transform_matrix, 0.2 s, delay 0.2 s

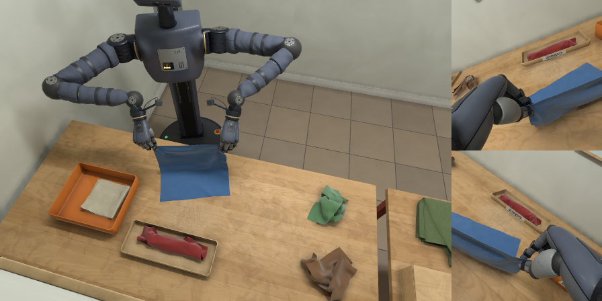R 487 -112 174, 12 24 -96, 99 -12 10, 0, tips 15 39 125, 17 53 126, 6 45 63, -10 43 56, -22 42 51. L 521 177 175, 6 -26 -96, -99 12 -10, 0, tips 15 -44 125, 21 -54 126, 4 -49 126, -13 -47 121, -28 -48 110. Base. Camera 1196 131 1219, -53 5 -85, 11 99 -1
right matrix: 0.091 0.988 0.124 0.487 0.964 -0.119 0.240 -0.112 0.252 0.098 -0.963 0.174; gripper: 0.000; thumb: 0.015 0.039 0.125; index: 0.017 0.053 0.126; middle: 0.006 0.045 0.063; ring: -0.010 0.043 0.056; little: -0.022 0.042 0.051
left matrix: -0.140 -0.988 0.063 0.521 -0.958 0.119 -0.259 0.177 0.249 -0.097 -0.964 0.175; gripper: 0.000; thumb: 0.015 -0.044 0.125; index: 0.021 -0.054 0.126; middle: 0.004 -0.049 0.126; ring: -0.013 -0.047 0.121; little: -0.028 -0.048 0.110
base: 0.000 0.000 0.000

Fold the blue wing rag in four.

right matrix: 0.090 0.988 0.122 0.451 0.964 -0.118 0.239 -0.107 0.251 0.096 -0.963 0.142; thumb: 0.016 0.054 0.120; index: 0.019 0.038 0.120; little: -0.021 0.042 0.051
left matrix: -0.141 -0.988 0.058 0.485 -0.958 0.121 -0.259 0.181 0.249 -0.092 -0.964 0.144; thumb: 0.017 -0.062 0.119; index: 0.020 -0.041 0.122; middle: 0.005 -0.044 0.123; ring: -0.013 -0.047 0.122
